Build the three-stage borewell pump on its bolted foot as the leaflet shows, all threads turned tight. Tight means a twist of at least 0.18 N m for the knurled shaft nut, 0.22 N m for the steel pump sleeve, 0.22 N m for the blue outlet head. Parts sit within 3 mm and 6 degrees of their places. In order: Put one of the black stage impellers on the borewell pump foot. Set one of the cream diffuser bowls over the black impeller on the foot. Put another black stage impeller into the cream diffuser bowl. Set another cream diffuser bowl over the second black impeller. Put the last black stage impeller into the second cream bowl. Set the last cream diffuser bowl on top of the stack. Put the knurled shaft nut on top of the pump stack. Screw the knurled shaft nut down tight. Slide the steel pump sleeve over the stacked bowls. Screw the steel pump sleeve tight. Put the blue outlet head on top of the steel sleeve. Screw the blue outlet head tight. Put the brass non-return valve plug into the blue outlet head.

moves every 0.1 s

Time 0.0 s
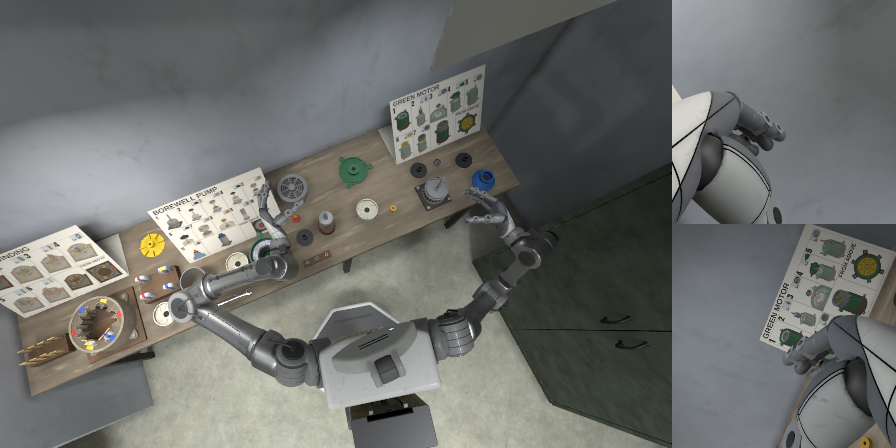C574 R601766340405496530526534590103t509490633i525612635m507613635r489613631e639841273 L454756348547493588588499452104t509510633i525388635m507387635r489387631e376786267

R500499499 L500499499
R500497499 L500497499
R499492498e499493501 L499492498e500494500
R499486498e499487500 L499486498e500487499
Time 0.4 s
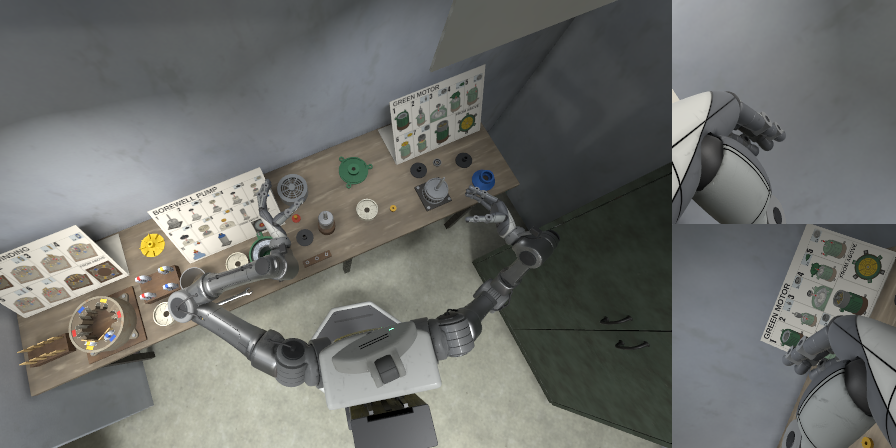C574 R601764340405496530526534590103t509490633i525612635m507613635r489613631e639840273 L454754349547493588588499452104t509510633i525388635m507387635r489387631e376785267

R500479498e500480500 L499479498e500481500
R500474499e502476503 L500474498e500477502
R500473499e502475503 L500474499e500477502
R499475499e501477502 L500476499e500478501
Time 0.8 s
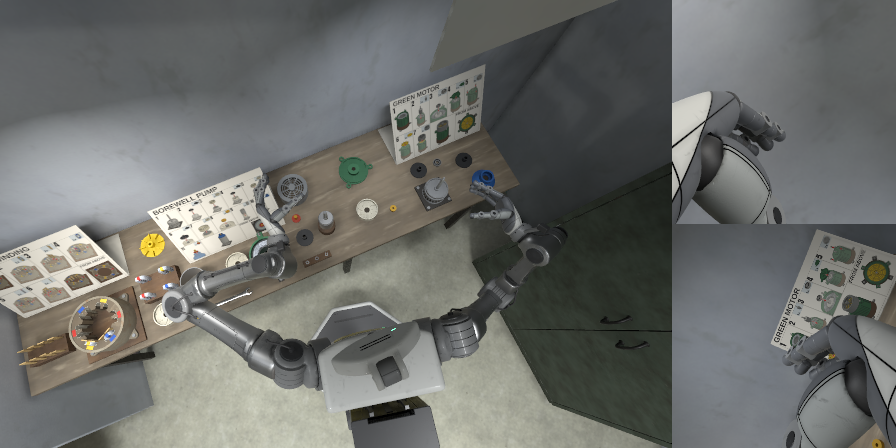C574 R601754340405496529526534590103t509490633i525612635m507613635r489613631e640831274 L454744348547493588588499452104t509510633i525388635m507387635r489387631e376776267

R499477499e500478501 L499477499e500479500
R499477498e499479501 L499477499e500479500
R500478498e499479500 L499478499e500479500
R500478498e499479500 L500478498e500479500
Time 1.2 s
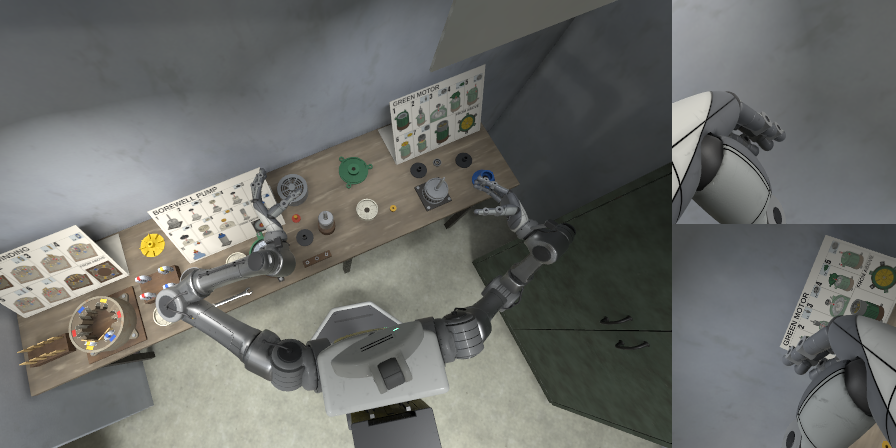C574 R601745340405496530526534590103t509490633i525612635m507613635r489613631e640821274 L454735349547493588588499452104t509510633i525388635m507387635r489387631e376767267

R500478499e499479500 L500479498e500480500
R500477499e499478501 L500478498e500480500
R499477499e500478501 L499477499e500479500
R499478498e499479501 L499478499e500479500
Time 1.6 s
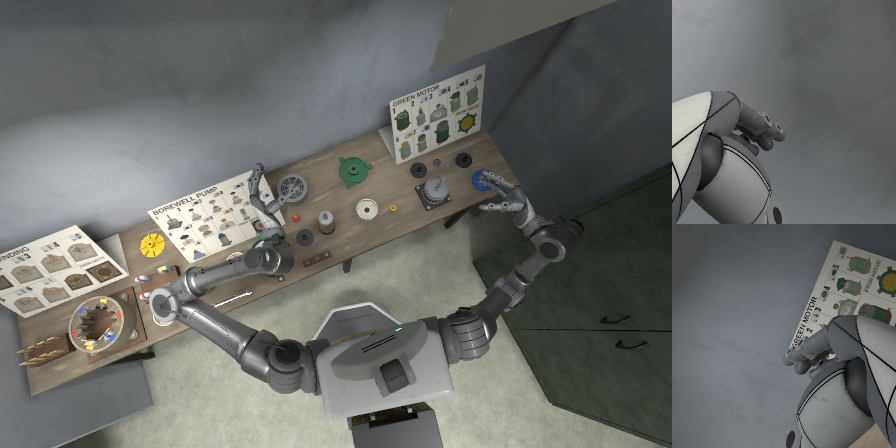C574 R601735340405496529526534590103t509490633i525612635m507613635r489613631e640812274 L454726348547493588588499452104t509510633i525388635m507387635r489387631e376758267

R499478498e499480500 L500479499e500480500
R500481499e497481499 L500481498e500481499
R500486499e496486497 L499486498e500485498
L499493498
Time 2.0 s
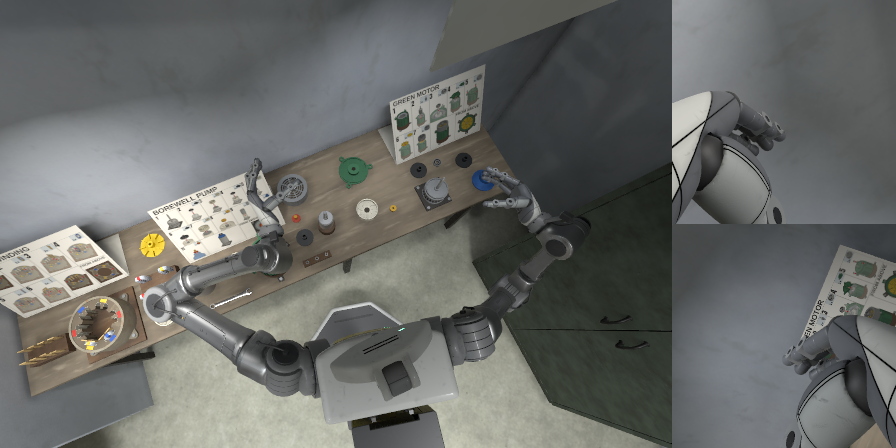C574 R601729340405496530526534590103t509490633i525612635m507613635r489613631e639805273 L454719348547493588588499453104t509510633i525388635m507387635r489387631e376750267

hold
hold
hold
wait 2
Ri499500500m500495500r500499500
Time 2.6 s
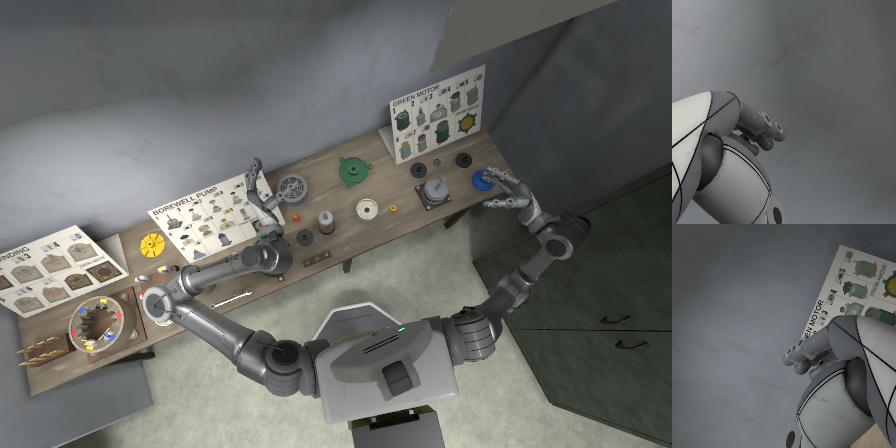C574 R601729340405496530526534590103t509490633i525612635m507613635r489613631e639804273 L454719348547493588588499452104t509510633i525388635m507387635r489387631e376750266

Ri496500500m499469495r499481501
Ri493500500m499443473r499449488
Ri493500499m500444454r500434456
Rm501467452r501452446
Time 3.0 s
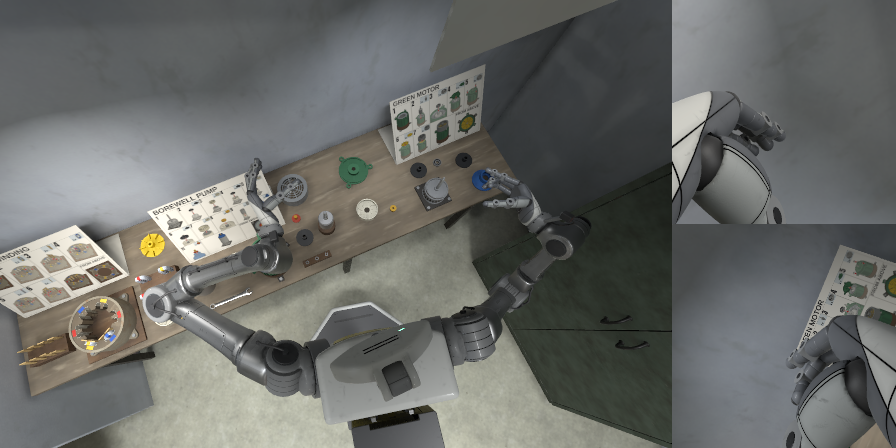C574 R601729340405496530526534590078t509490633i519610635m506558611r488562618e639804273 L454719348547493588588499452104t509510633i525388635m507387635r489387631e376750266

Rm501489475r502481457
Rm501497492r501497482
Rm500499496r501499493
Rr500501495
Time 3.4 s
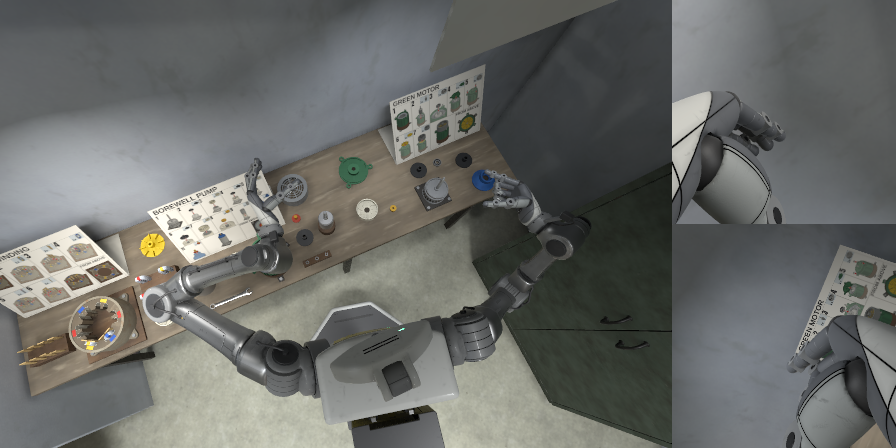C574 R601729340405496530526534590071t509490633i517608636m507546584r489542575e639804273 L454719348547493588588499452104t509510633i525388635m507387635r489387631e376750266

R499498498500500501500r500501496
R498495498500499503500
R496491498499499506500e501498500
R494486498498498511500e503497499
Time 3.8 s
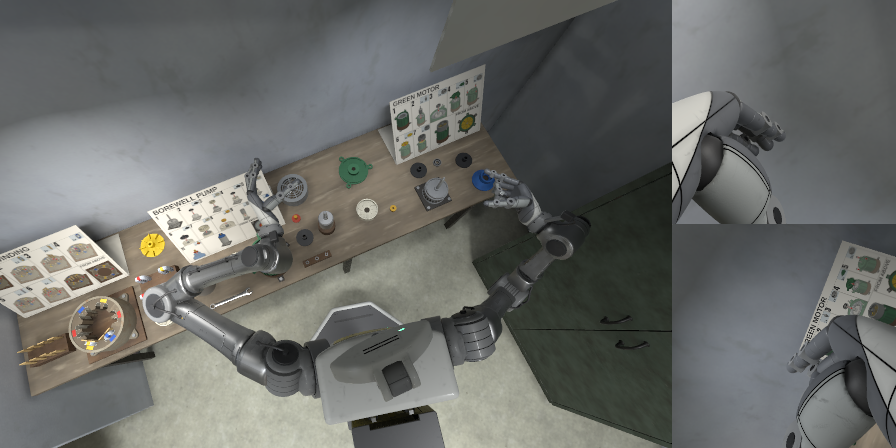C574 R600727340405492529524536590071t509490633i517608636m507547581r489543571e639804273 L454719348547493588588499452104t509510633i525388635m507387635r489387631e376749266

R492482498497497515500e504497499
R491479497495496519500e504497500
R491475497493495522500e505495499
R491472496491493526500e505495499
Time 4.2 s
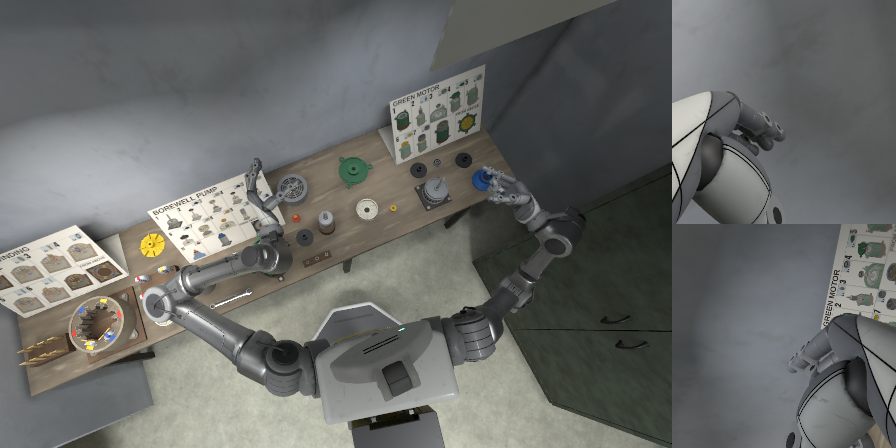C574 R597718339408470525509546588071t509490633i517608636m507547581r489543571e641802272 L454719348547493588588499452104t509510633i525388635m507387635r489387631e376749266

R493469496489491531500e506495499
R494468496486489534500e506495499
R497467498483486538500e506494499
R500467500480484540500e507493498
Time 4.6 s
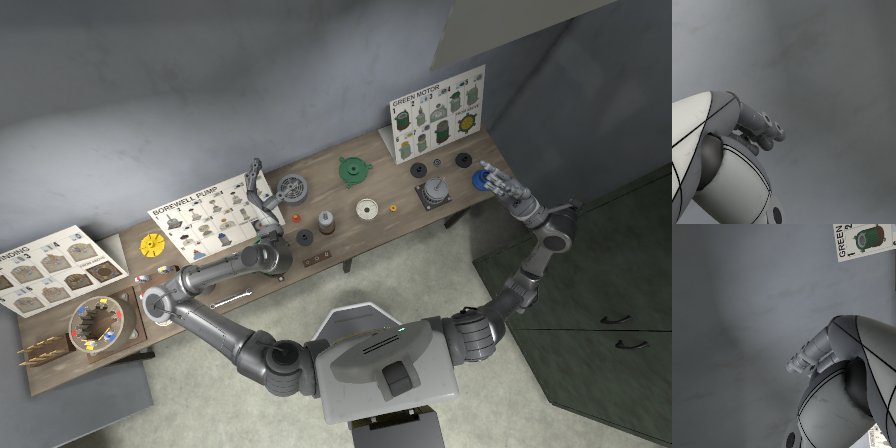C574 R595703338428434522470558576071t509490633i517608636m507547581r489543571e644799272 L454719348547493588588499452104t509510633i525388635m507387635r489387631e376749266

R503470503476482543500e508493498
R507473507472479545500e507493498
R510478512469477547500e507493498
R513483517466475549500e508492498
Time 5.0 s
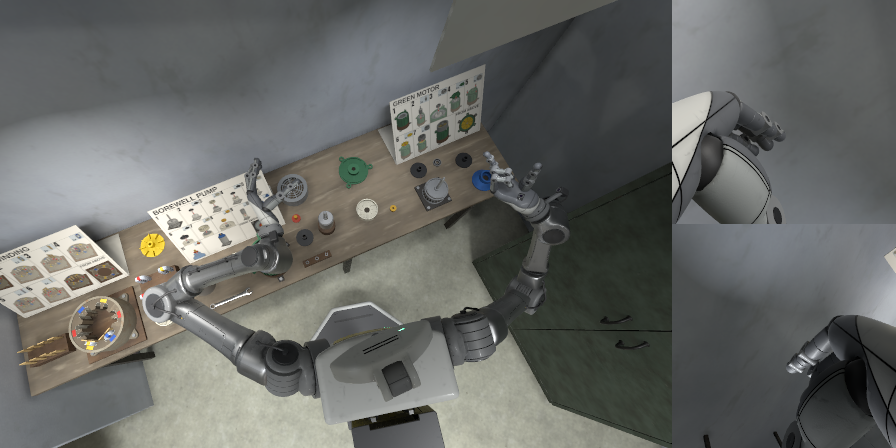C574 R600691343471412538419544539071t509490633i517608636m507547581r489543571e648795270 L454719348547493588588499452104t509510633i525388635m507387635r489387631e376749266

R514490522464474550500e508492498
R515498528463473551500e508491498
R516507533462473552500e507491497
R516515536461474554500e508491497
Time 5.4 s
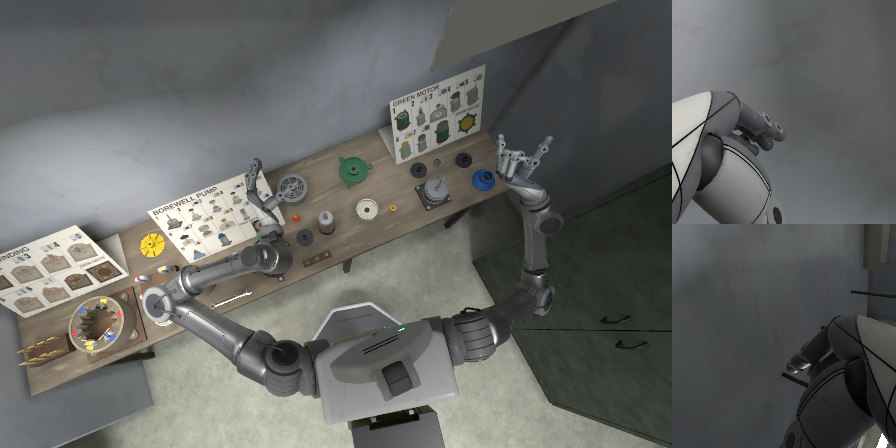C574 R608691356507436577402482494071t509490633i517608636m507547581r489543571e652791269 L454719348547493588588499452104t509510633i525388635m507387635r489387631e376749266

R515523538461476555500
R513531538462479556500e508490498
R513539538463482556500e508489497
R514545536464486556500e508489497
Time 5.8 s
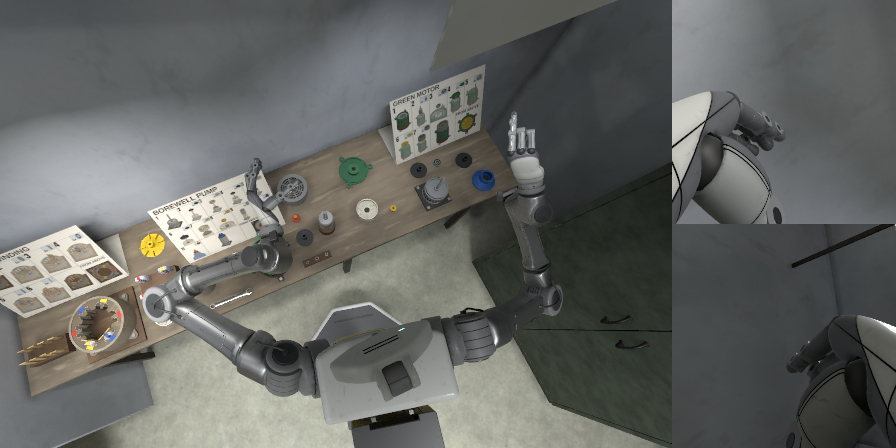C574 R614706374506494600449414498071t509490633i517608636m507547581r489543571e656787267 L454719348547493588588499452104t509510633i525388635m507387635r489387631e376749266

R514550533466490555500e508489497
R514555529468495554500e508488498
R514558523470501551500e508488498
R515559518472505547500e507488498
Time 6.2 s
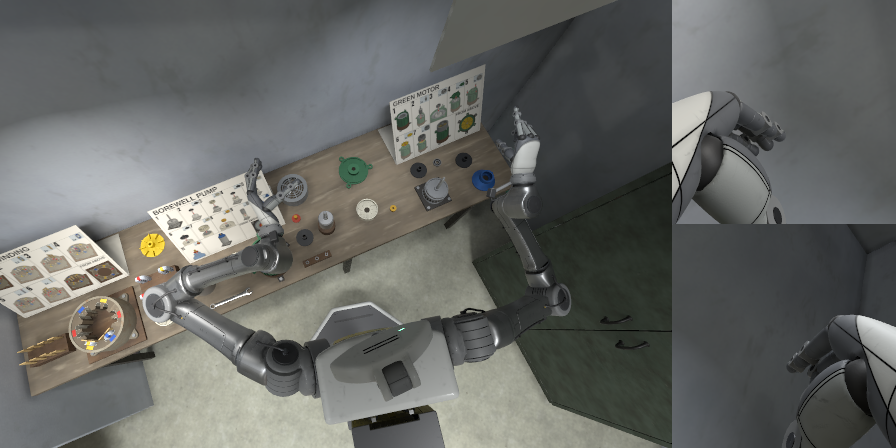C574 R620730386483535592522410538071t509490633i517608636m507547581r489543571e659783266 L454719348547493588588499452104t509510633i525388635m507387635r489387631e376750266

R516558513475509543500e507488499
R516557508477512539500e507488499
R516556503479514535500e506489500
R516552498482516530500e505489500
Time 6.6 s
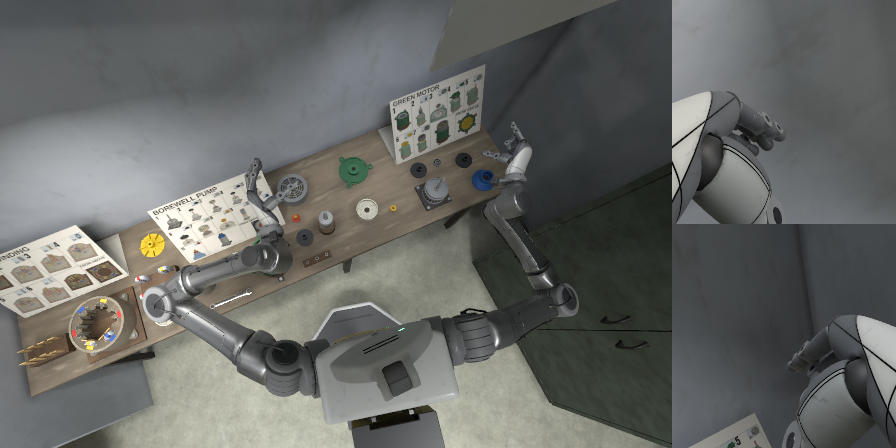C574 R626755390470549582570453553071t509490633i517608636m507547581r489543571e661779264 L454719348547493588588499452104t509510633i525388635m507387635r489387631e376749266

R516546495484516525500e505490500
R514539493486515520500e504491501
R512534492489514516500e503492502
R510527492491512512500e502493503
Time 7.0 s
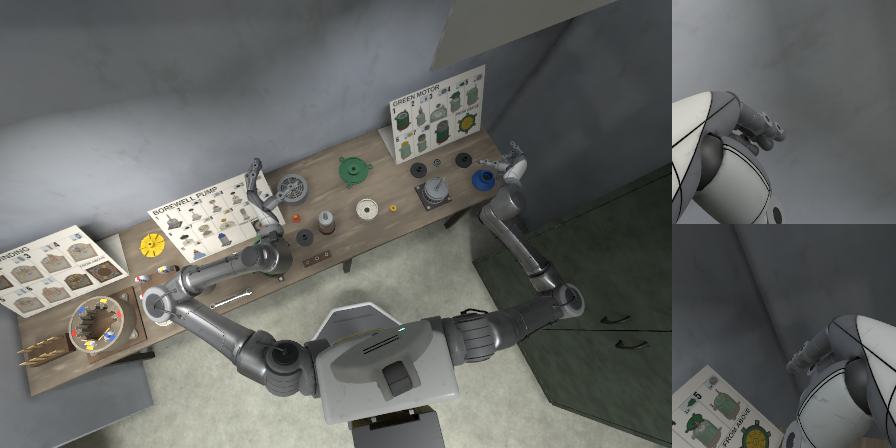C574 R632773388471554579590488542071t509490633i517608636m507547581r489543571e663776263 L454719348547493588588499452104t509510633i525388635m507387635r489387631e376749266

R508520493493510509500e502495503
R505513494495507506500e501497503
R503506496497504503500e500498503
hold
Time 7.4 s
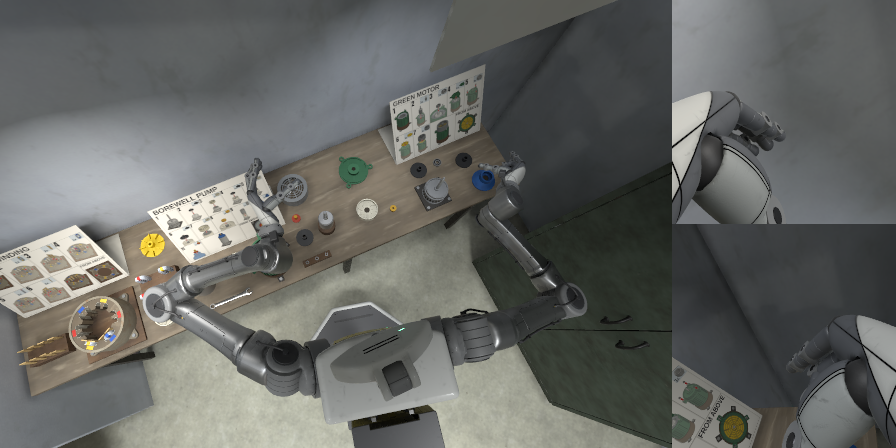C574 R635779386473557578595500532071t509490633i517608636m507547581r489543571e664775263 L454719348547493588588499452104t509510633i525388635m507387635r489387631e376749266

hold
R499499499
hold
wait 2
R499497497
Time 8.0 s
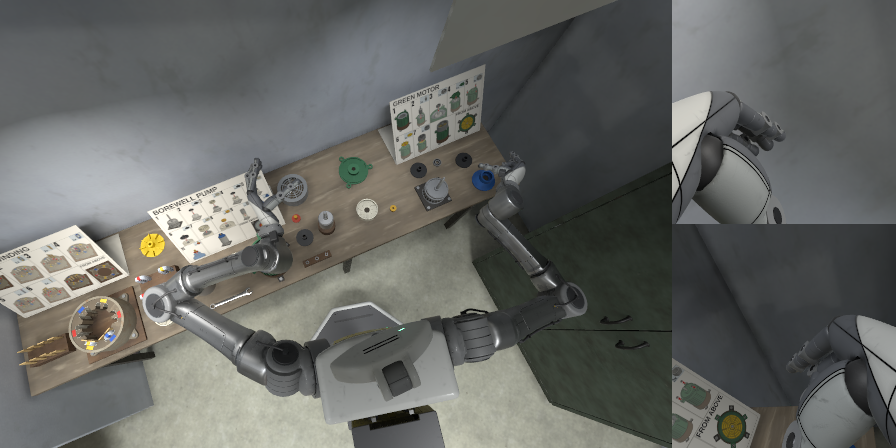C574 R635780386474558577595500532071t509490633i517608636m507547581r489543571e664775263 L454719348547493588588499452104t509510633i525388635m507387635r489387631e376749266

hold
hold
hold
R501508504498498499500t501504501i500501500
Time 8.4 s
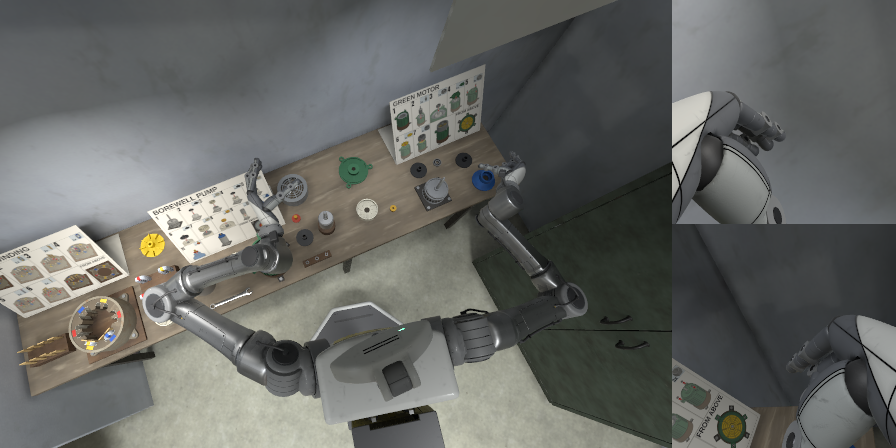C574 R635779386474558577595500532071t509490633i517608636m507547581r489543571e664774263 L454719348547493588588499452104t509510633i525388635m507387635r489387631e376749266

R503520510496496498500t501508501i499497500
R506534517493493497500t502510501i500494500e498500508
R509543522491491496500t502511500i500490500e497499511
R511550525490489495500t502510500i500490500e495500516
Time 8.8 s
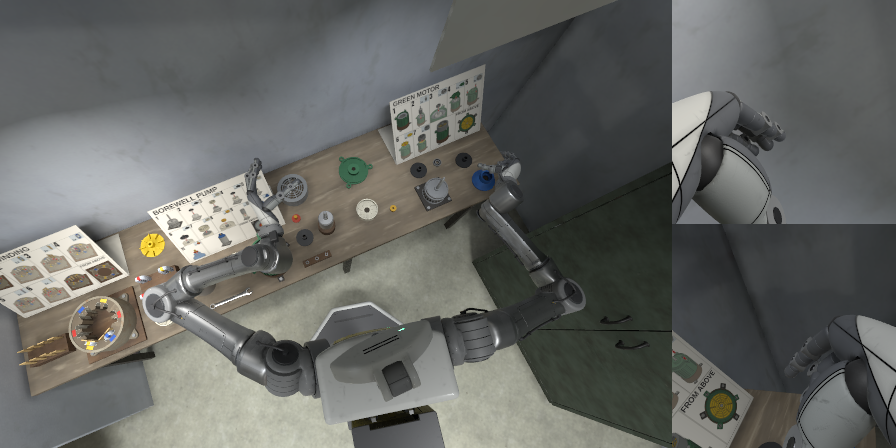C574 R637795393469567567591500542054t511502634i517599636m507547581r489543571e663775266 L454719348547493588588499453104t509510633i525388635m507387635r489387631e376749266

R511552527490489495500t502509500i500490500e492502520
R510554527490489494500t502509500i500490500e488505525
R510553527490489493500t502510500i500491500e485506528
R509551525491489493500t502510500i500491500e483507530
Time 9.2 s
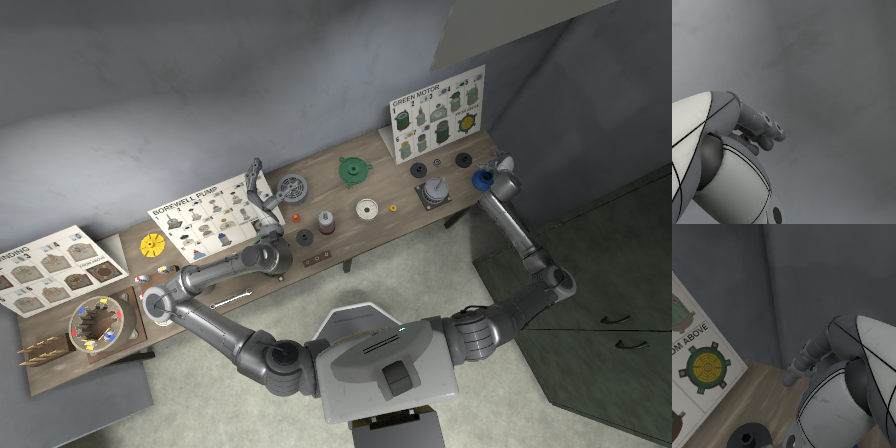C574 R642819404465579551583500556037t513514634i516587636m507547581r489543571e659776275 L454719348547493588588499453104t509510633i525388635m507387635r489387631e376749266

R508545523492491494500t502509500i500490499e482506530
R506534518494493495500t501508500i500495499
R504523511496495496500t501507500i500494500
R502511504t499500500i500495500m500500499
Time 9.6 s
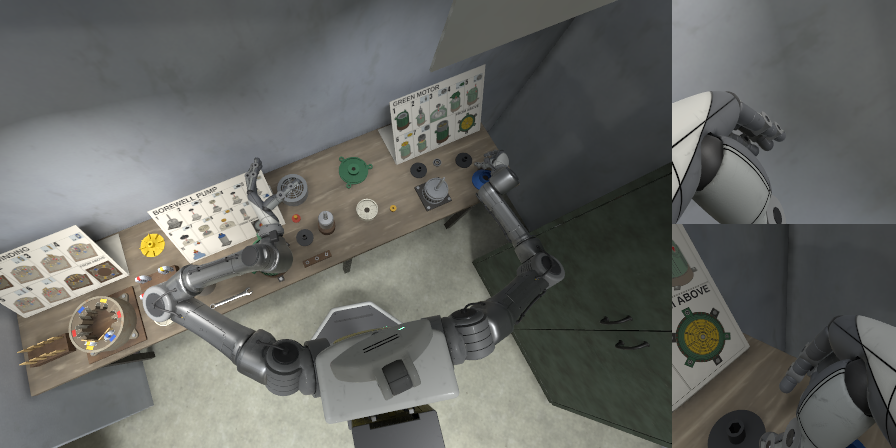C574 R644832411465585541577501564023t514523634i517579635m507547580r489543571e653778285 L454719349547493588588499452104t509510633i525388635m507387635r489387631e376749266

R500503500t500511498i501482497m500500497r500500498
Rt500499500i500499500m500501500r500500501
R500498499t500505499i500497499r500500501
R499500500t499497501i499508502r500500501
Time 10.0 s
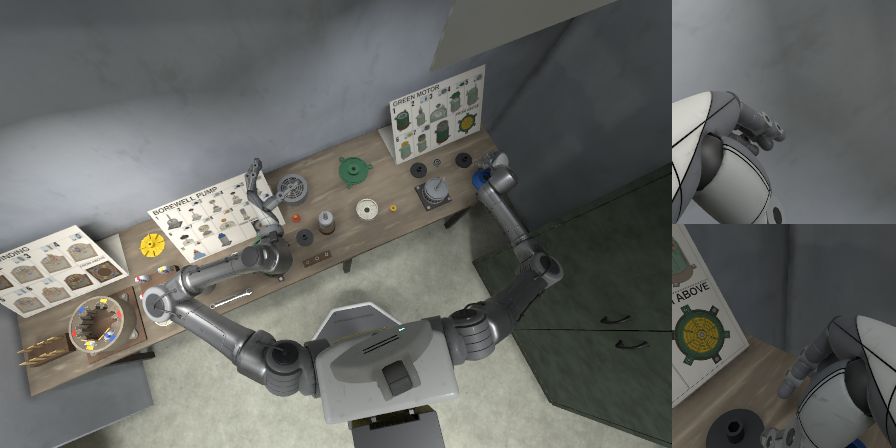C574 R644833411466585541577500564017t515526634i517572635m507547580r489543572e652778286 L454719348547493588588499452104t509510633i525388635m507387635r489387631e376749266

R496506504m500500501
R493513508500500499500
R489519511i500501500
R487523513
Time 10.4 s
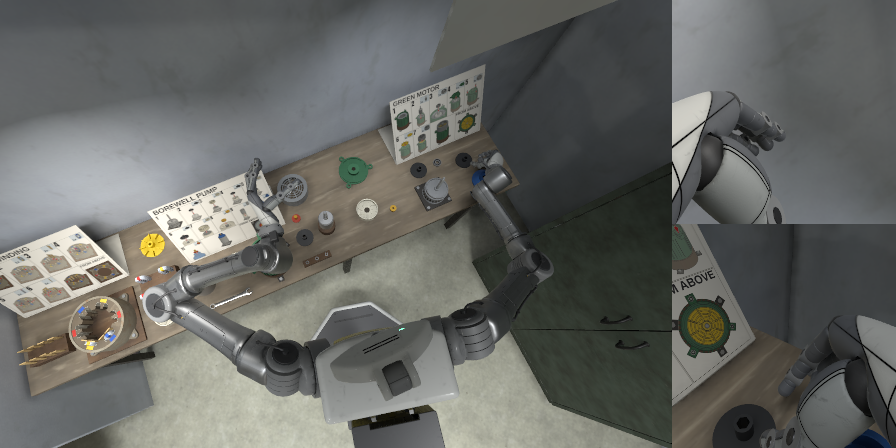C574 R641839415466585540577500564021t514525634i516576636m507547580r489543571e648782289 L454719348547493588588499453104t509510633i525388635m507387635r489387631e376749266

R487523513
R489521512
R491516509
R493513506
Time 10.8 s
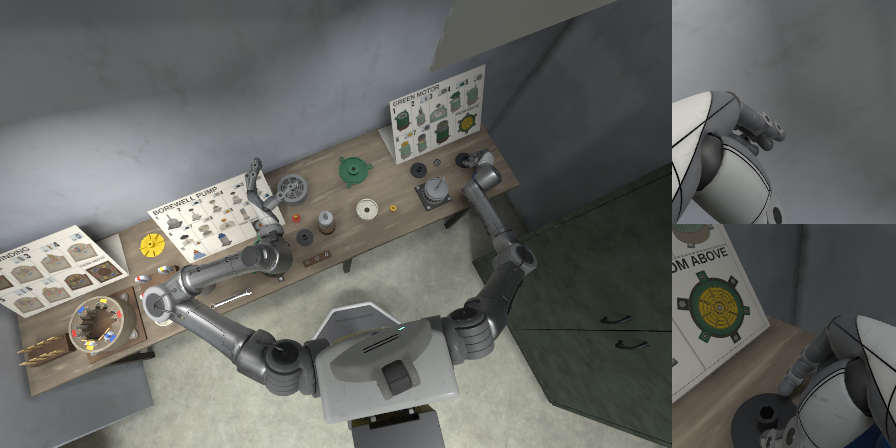C574 R638848420466585540576500564021t514525634i517576636m507547580r489543571e639788295 L454719349547493588588499452104t509510633i525388635m507387635r489387631e376749266

R495510504
R495509503
R497505502
hold
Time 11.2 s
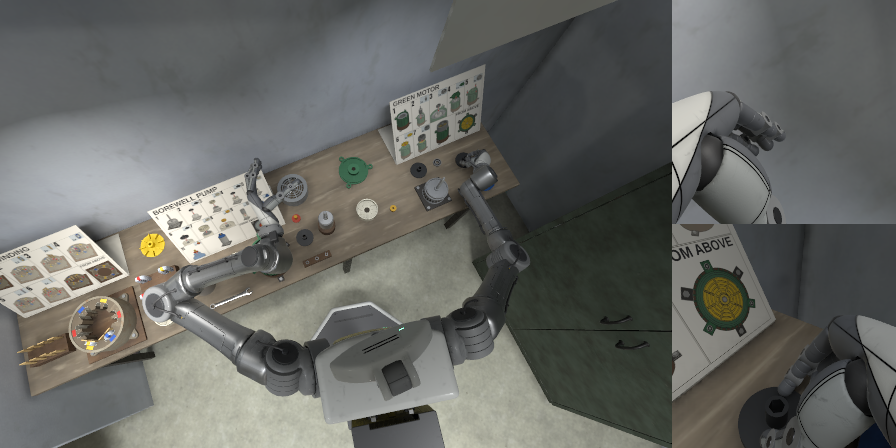C574 R636851422466585541577500564020t514525634i517576636m507547580r489543571e635790297 L454719348547493588588499452104t509510633i525388635m507387635r489387631e376749266

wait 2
Rt501502500i500497500
Rt501506500i500494500
hold
Rt501505500i500494500
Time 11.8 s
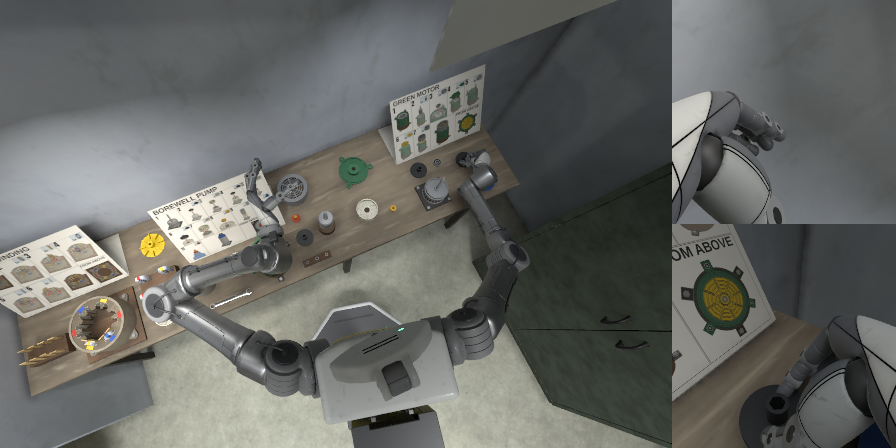C574 R636851422466585541577500564014t515529634i517572636m507547580r489543571e635790298 L454719348547493588588499452104t509510633i525388635m507387635r489387631e376749266

Rt501505500i500494500
Ri500499500
Rt501505500
Rt501505500i500500499
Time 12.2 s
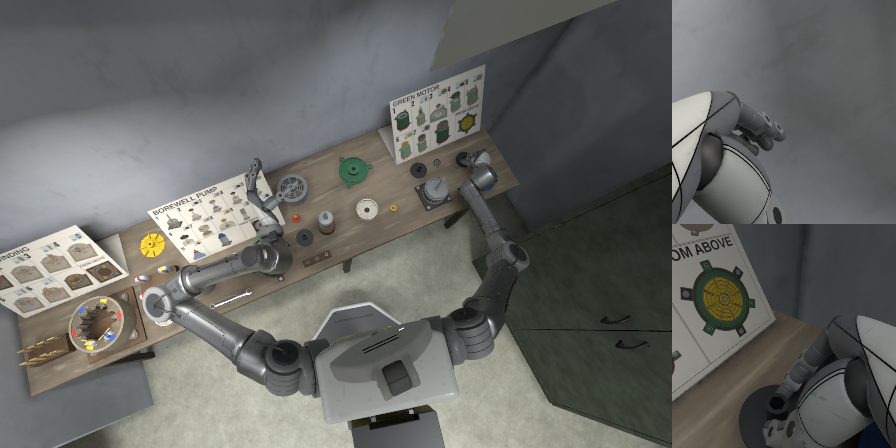C574 R636851422466585541577500564009t516533634i517570636m507547580r489543571e635790298 L454719348547493588588499452104t509510633i525388635m507387635r489387631e376749266

Rt501505500
Rt501505500
Rt500503499i500495499m500500499
Rt500508497i501489497m500500497r500500498
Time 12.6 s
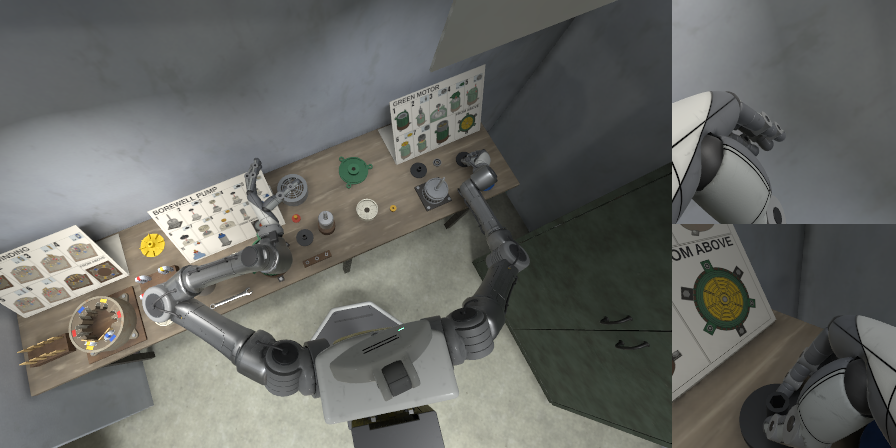C574 R636851422466585541577500564006t516536635i516571636m507547580r489543571e635790298 L454719348547493588588499452104t509510633i525388635m507387635r489387631e376749266

Rt501512495i502483495r500500497
Rt501513495m500500496r500500497
Rt500509497i501490497m500500497r500500497
R499498499t500506499i501495499m500500497r500500497e492507501
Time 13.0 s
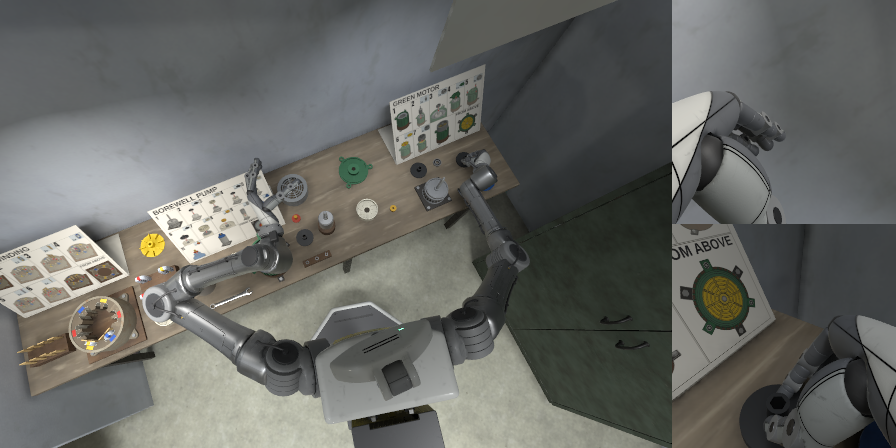C574 R636851422466585541577500564005t516536634i516568635m507548576r489543568e635790298 L454719348547493588588499452104t509510633i525388635m507387635r489387631e376749266

Rt500506499m500500497r500500497e484516500
Rt500506499m500500497r500500497e478521500
Rt500507498i501493498m500500497r500501497e475521501
R500499499t500509498i501492498m500500497e473519502
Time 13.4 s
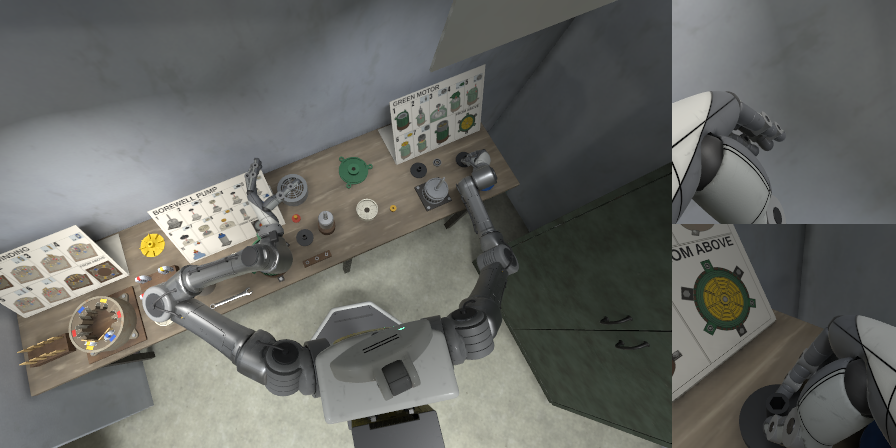C574 R636851422466585540577500564006t516536634i517568635m507548573r489544564e628797297 L454719348547493588588499452104t509510633i525388635m507387635r489387631e376749266

Rt500510497i501490497m500500497r500501498e471518504
Rt500512496i501489497m500500497r500501498e469516506
Rt501513496i502488497m500501497e468513507
R499498499t500514495i502486496r500501498e467510509
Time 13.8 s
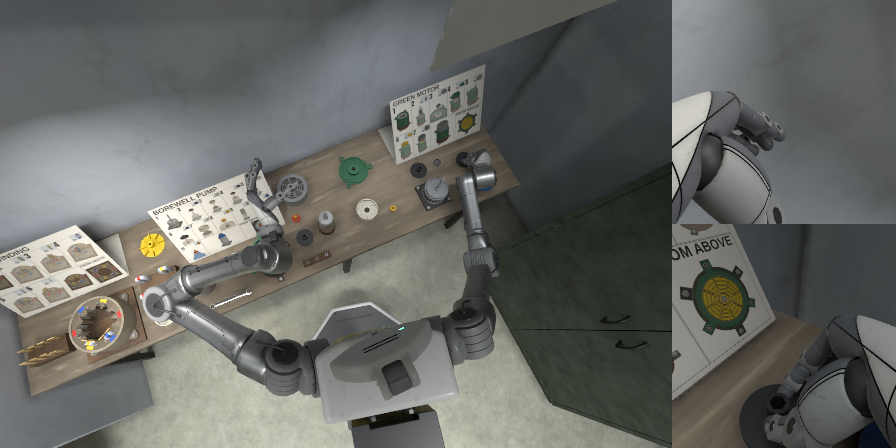C574 R636851422466585541576500564005t516537634i516568635m507548569r489545562e617804298 L454719348547493588588499453104t509510633i525388635m507387635r489387631e376749266

Rt500513496r500501499e467507511
R499494498t500514496e475504509
R499485498500501499500t500514496
R497475492500503499500t500512496i502488496
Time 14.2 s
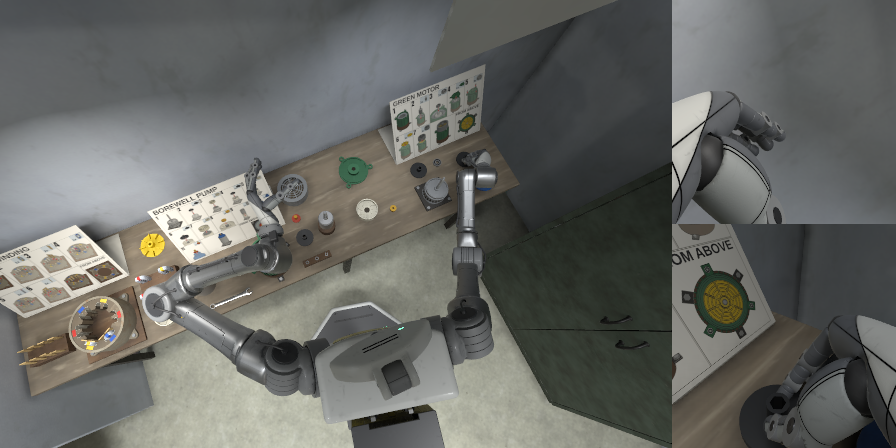C574 R636849422466585541577500564005t516537634i516568635m507549568r489546561e608807300 L454719349547493588588499452104t509510633i525388635m507387635r489387631e376749266

R494470483500506500500t499507498i501492498
R490465472500508500500t499507498i501493498m500500501
R487460465500511500500t500509497i501492498
R486456461500512500500t500511497i502490498
